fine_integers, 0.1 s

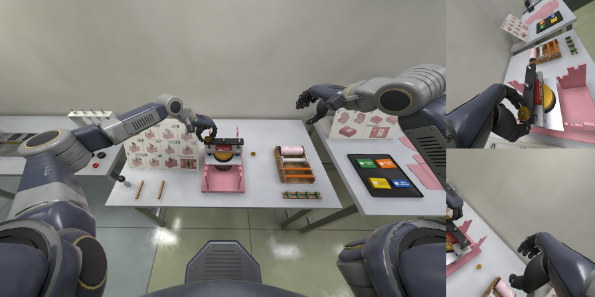R 501 -270 1195, 24 7 -97, 93 25 25, 49, tips 15 15 124, 21 79 126, 4 79 126, -12 79 122, -27 81 109. L 572 75 995, -1 1 -100, -50 87 1, 33, tips 15 -23 124, 24 -71 125, 7 -72 126, -10 -40 62, -22 -39 56. Base. Head 0 52. Camera 109 0 1510, 61 0 -79, 0 -100 0
50112,-27010,119485,18103,23549,3033,4851,1547,1524,12414,2075,7882,12576,424,7869,12568,-1224,7893,12169,-2748,8077,10911,57214,7470,99531,8042,-30255,-171,3337,1542,-2286,12423,2376,-7089,12543,669,-7157,12570,-985,-4047,6205,-2167,-3943,5596,0,0,0,2,9079

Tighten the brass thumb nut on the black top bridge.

50150,-27011,119501,18102,23547,3025,4888,1546,1534,12415,2073,7925,12571,428,7911,12564,-1221,7971,12157,-2739,8118,10912,57160,7362,99539,12642,-28612,-144,3339,1539,-2234,12485,2369,-7067,12544,668,-7164,12566,-986,-4047,6403,-2141,-3964,5681,10,-11,0,-27,9062
